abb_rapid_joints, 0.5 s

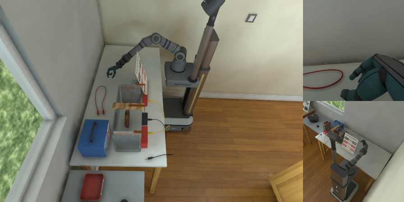R joints 13 57 28 77 -91 -22 122, 671 194 876, 9 85 -52, 99 -12 -2, 14, tips 13 21 104, 13 58 105, 5 37 62. Torso joints 492. Base. Camera 390 1335 1906, -5 -65 -76, -100 1 7
MoveAbsJ [13.4,57.4,27.6,76.9,-91.2,-21.5,122.0], vmax, fine, tool0;
g_MoveTo 13.6;
Set_thumb [12.5,20.9,104.0];
Set_index [13.0,57.6,105.3];
Set_middle [4.8,36.6,62.5];
Set_torso [492.0];
Set_base [0.0,0.0,0.0];

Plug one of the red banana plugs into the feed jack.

MoveAbsJ [-1.0,68.4,19.1,55.0,-104.8,-27.3,142.1], vmax, fine, tool0;
Set_thumb [12.6,20.7,104.0];
Set_index [12.8,56.9,105.2];
Set_middle [4.7,36.6,62.5];
